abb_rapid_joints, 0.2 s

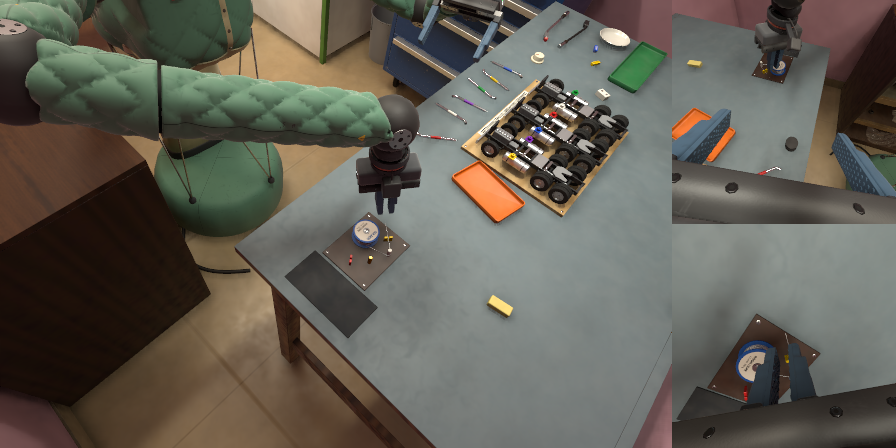R joints 109 26 -112 93 98 -70 -80, 856 -30 868, 15 3 -99, 58 80 12, 12. L joints 50 47 -19 115 -83 84 -28, 726 243 1044, 26 -76 -60, -97 -23 -13, 110. Torso joints 500. Camera 1100 -446 1532, -35 40 -85, 66 75 7
T_ROB_R: MoveAbsJ [108.6,26.1,-112.5,93.0,98.4,-69.6,-79.8], vmax, fine, tool0;
T_ROB_R: g_MoveTo 11.5;
T_ROB_L: MoveAbsJ [49.9,47.4,-19.3,115.0,-82.6,84.0,-27.9], vmax, fine, tool0;
T_ROB_L: g_MoveTo 110.0;
Set_torso [500.5];

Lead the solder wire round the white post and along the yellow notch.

T_ROB_R: MoveAbsJ [112.6,29.6,-112.9,99.7,93.3,-65.3,-75.8], vmax, fine, tool0;
T_ROB_R: g_MoveTo 45.5;
T_ROB_L: MoveAbsJ [50.0,47.4,-19.3,114.9,-82.6,84.1,-27.9], vmax, fine, tool0;
Set_torso [499.5];
